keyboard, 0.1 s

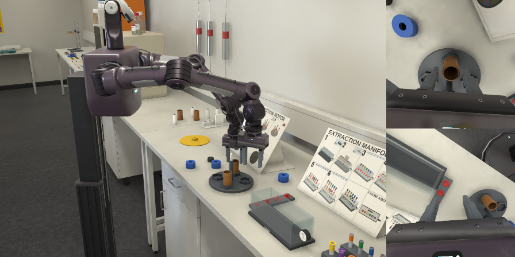R 218 612 1374, 0 100 0, -86 0 51, 52. L 178 720 1653, 0 100 0, 93 0 -36, 52. Base. Camera 810, -1 32 95, 100 2 0

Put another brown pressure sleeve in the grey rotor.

L> a11 r11 s2
